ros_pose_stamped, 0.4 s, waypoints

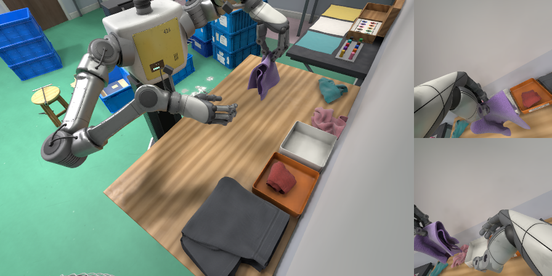R 587 -50 1146, 2 91 -41, 100 -2 0, 50, tips 13 17 134, 25 84 135, 7 84 136, -11 85 131. L 595 136 1233, 8 4 -100, -91 -40 -9, 1, tips 18 -45 133, 25 -63 135, 7 -62 135, -11 -57 131. Base. Camera 955 -396 1601, -51 36 -78, 64 76 -7
right_pose: {position: {x: 0.5866, y: -0.0496, z: 1.1462}, orientation: {x: -0.600, y: -0.586, z: -0.389, w: 0.381}}
right_gripper: {position: 0.0503}
right_thumb: {thumb_x: 0.0131, thumb_y: 0.0175, thumb_z: 0.1343}
right_index: {index_x: 0.0248, index_y: 0.0835, index_z: 0.1355}
right_middle: {middle_x: 0.0065, middle_y: 0.0843, middle_z: 0.1355}
right_ring: {ring_x: -0.0110, ring_y: 0.0847, ring_z: 0.1314}
left_pose: {position: {x: 0.5945, y: 0.1359, z: 1.2326}, orientation: {x: -0.837, y: 0.546, z: -0.022, w: 0.038}}
left_gripper: {position: 0.0013}
left_thumb: {thumb_x: 0.0177, thumb_y: -0.0449, thumb_z: 0.1332}
left_index: {index_x: 0.0252, index_y: -0.0625, index_z: 0.1351}
left_middle: {middle_x: 0.0068, middle_y: -0.0624, middle_z: 0.1351}
left_ring: {ring_x: -0.0109, ring_y: -0.0572, ring_z: 0.1310}
base: {forward: 0.0000, left: 0.0000, turn_left: 0.000}

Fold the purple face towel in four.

right_pose: {position: {x: 0.5822, y: -0.0202, z: 1.1495}, orientation: {x: -0.584, y: -0.572, z: -0.413, w: 0.403}}
right_gripper: {position: 0.0445}
right_thumb: {thumb_x: 0.0131, thumb_y: 0.0209, thumb_z: 0.1338}
right_index: {index_x: 0.0248, index_y: 0.0805, index_z: 0.1350}
right_middle: {middle_x: 0.0065, middle_y: 0.0817, middle_z: 0.1350}
right_ring: {ring_x: -0.0110, ring_y: 0.0819, ring_z: 0.1314}
left_pose: {position: {x: 0.5936, y: 0.1355, z: 1.2335}, orientation: {x: -0.837, y: 0.546, z: -0.022, w: 0.038}}
left_gripper: {position: 0.0000}
left_thumb: {thumb_x: 0.0186, thumb_y: -0.0572, thumb_z: 0.1281}
left_index: {index_x: 0.0234, index_y: -0.0545, index_z: 0.1326}
left_middle: {middle_x: 0.0065, middle_y: -0.0574, middle_z: 0.1330}
left_ring: {ring_x: -0.0109, ring_y: -0.0571, ring_z: 0.1310}
